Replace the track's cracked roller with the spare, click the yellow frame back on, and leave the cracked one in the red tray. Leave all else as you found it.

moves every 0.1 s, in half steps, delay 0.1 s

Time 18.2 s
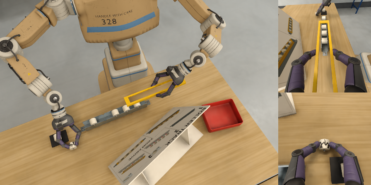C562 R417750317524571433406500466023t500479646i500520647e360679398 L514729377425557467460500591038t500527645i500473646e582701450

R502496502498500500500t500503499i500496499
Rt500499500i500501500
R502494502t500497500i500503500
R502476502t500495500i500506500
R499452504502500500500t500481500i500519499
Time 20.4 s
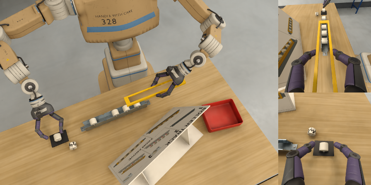C562 R398742327529571435409500459049t500467646i500533647e343677414 L514730377425557467460500591038t500527645i500473646e582701450

R502532502t500505500i500495500
R501526504t500505500i500495500
R501514504t500505500i500495500
Rt500505500i500495500
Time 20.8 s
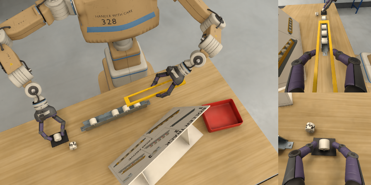C562 R398748327529571435409500459037t500473646i500527647e343679413 L514729377425557467460500591038t500527645i500473646e582701450

Rt500505500i500495500
Rt500505500i500495500
Rt500505500i500495500
Rt500499500i500495500
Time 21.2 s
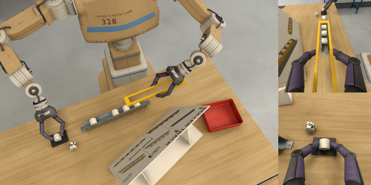C562 R398748327529571435409500459027t500478646i500522647e343679413 L514729377425557467460500591038t500527645i500473646e582701450

Rt500502499i500497499
Rt500506498i500491497
Rt500512496i500486495
Rt500513496i500484494
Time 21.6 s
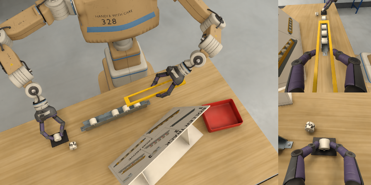C562 R398748327529571435409500459024t500479646i500520646e343679413 L514729377425557467460500591038t500527645i500473646e582701450

Rt500513496i500483494
Ri500482494
R500492502i500482493
R500472502t500513495i500481493e503486496
R504448503
R514430509
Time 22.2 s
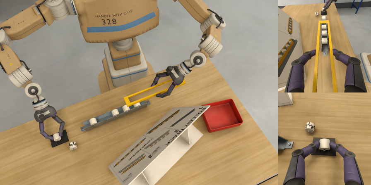C562 R398744327529570435409500459023t500480646i500520646e343677414 L514729376425557467460500591038t500527645i500473646e582700450

R529426516
R558442527
R586468537
R599488543
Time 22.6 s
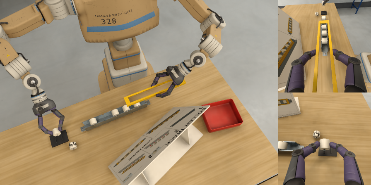C562 R406732331529570435409500459023t500480646i500520646e345673411 L514730377425557467460500591038t500527645i500473646e582700450

R601494546
R601498546e565480444
R599498545
R601496546
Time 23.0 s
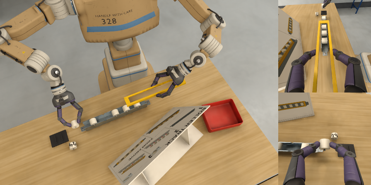C562 R427732339529570435409500459023t500480646i500520646e358670400 L514730377425557467460500591038t500527645i500473646e582701450

R600498548502500500500
R593502544
R580508537
R552524525
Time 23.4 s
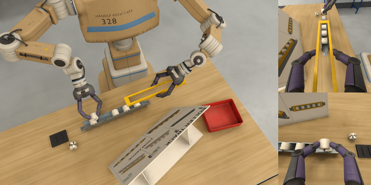C562 R447733348529571435409500459023t500480646i500520646e377667391 L514730377425557467460500591038t500527645i500473646e582701450

R522534513
R503524505
hold
R499498504
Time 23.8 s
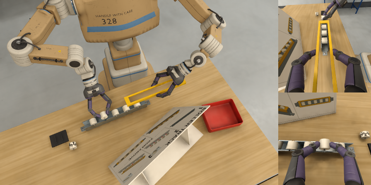C562 R452738350528571436409500460023t500480646i500520646e381670389 L514730377425557467460500591038t500527645i500473646e582701450

hold
R500500502
R500508502
R499516504
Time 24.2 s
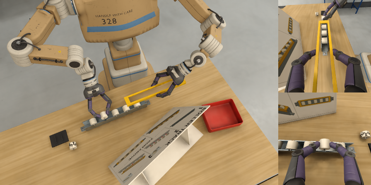C562 R452739350528571436409500459023t500480646i500520646e381671389 L514730377425557467460500591038t500527645i500473646e582701450

R499518504
R499516504
R499516504
R500514502
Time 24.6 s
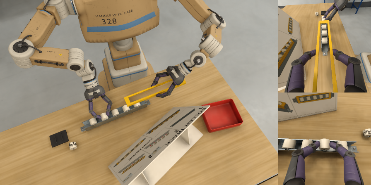C562 R452743351528571436409500459023t500480646i500520646e381674389 L514730377425557467460500591038t500527645i500473646e582701450

R500508502
hold
hold
hold
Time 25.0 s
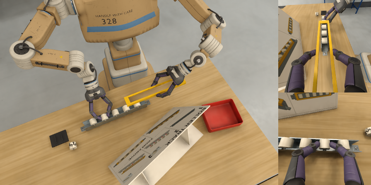C562 R452745350528571436409500459023t500480646i500520646e381675389 L514729377425557467460500591038t500527645i500473646e582701450

R500498502498500500500t500506498i500490497
R500496502t500499500i500499500
R499482504t500498500i500502500
R502466502t500496500i500504500
R502450502502500500500t500490500i500511500e506462501
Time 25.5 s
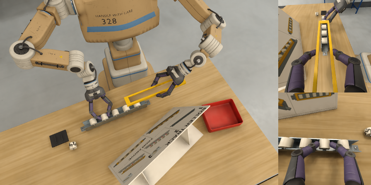C562 R452743351529570435409500459027t500478646i500522646e381673389 L514730377425557467460500591038t500527645i500473646e582701450

R496442497t500484500i500516500 L496498501
R476446479498502500500 L475500493
R453460459494504499500 L447500481
R436476444495504497500 L419500467
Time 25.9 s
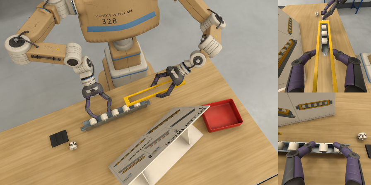C562 R449733347528570435408500460056t500463646i500536646e375667391 L511730375425557467460500591038t500527645i500473646e579701447

R430492436495504497500 L406502462
R428498434493504496500 L400504460
R428498436491504496500 L397504458
R431498438491504496500 L400504459
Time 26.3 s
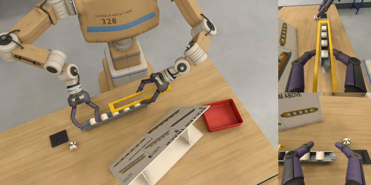C562 R434731333528567431407500463059t500462646i500538646e361671398 L491731367425558467460500592038t500527645i500473646e564699437

R431500438492504498500 L400504459
R437506442492504498500 L406508462
R449512452493504496500e485512511 L419514467
R469524473 L451526481
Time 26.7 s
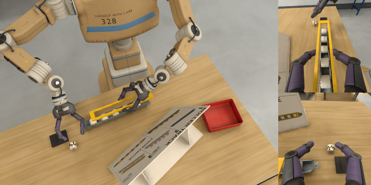C562 R420733320527563427406500466059t500462646i500538646e355675402 L471734358425558468460499592038t500527645i500473646e544695429

R489530492 L479536493
R502520502 L498524502
hold
L501498504
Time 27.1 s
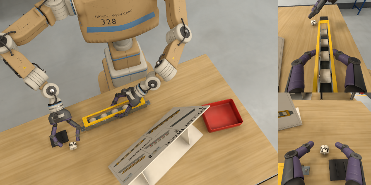C562 R417738318527562426406500466059t500462646i500538646e355677402 L466740355425557467460500592038t500527645i500473646e540696429

hold
hold
hold
hold
L503496507
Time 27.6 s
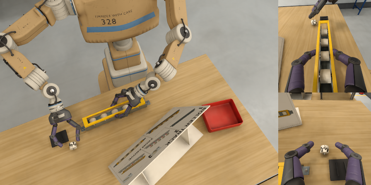C562 R417738318527561426406500466059t500462646i500538646e355677402 L466740355425557467460500591038t500527645i500473646e540696429

R504496503 L504494509
hold
hold
hold
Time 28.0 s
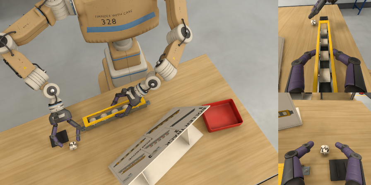C562 R418738318527561426406500466059t500462646i500538646e355677402 L466739356425557467460500591038t500527645i500473646e541696429

R500516502t500505500i500495500 L501508504
R500536502 L501520504t500468486i500547474
R502544502 L501524504
R502536502t500505500i500495500 L501520506
